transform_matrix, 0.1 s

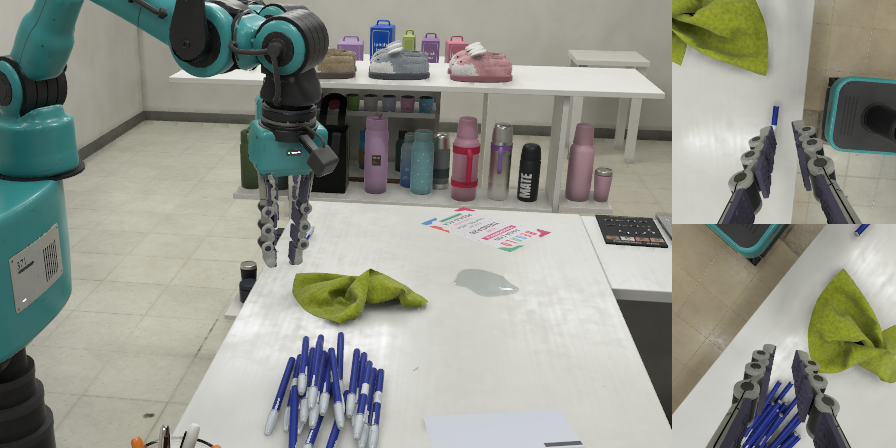R 614 -325 1020, -7 7 -100, 88 47 -3, 20. L 578 -129 1006, 0 -10 -100, -96 -29 2, 20. Camera 801 -1243 1402, -12 93 -35, 99 13 1
right matrix: -0.469 0.881 -0.069 0.614 0.879 0.473 0.068 -0.325 0.092 -0.029 -0.995 1.020; gripper: 0.020
left matrix: 0.290 -0.957 0.004 0.578 -0.953 -0.289 -0.096 -0.129 0.093 0.024 -0.995 1.006; gripper: 0.020

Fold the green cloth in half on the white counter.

right matrix: -0.755 0.650 -0.085 0.663 0.647 0.760 0.060 -0.317 0.104 -0.010 -0.995 0.999
left matrix: 0.062 -0.998 -0.001 0.609 -0.992 -0.061 -0.114 -0.180 0.114 0.008 -0.993 0.995
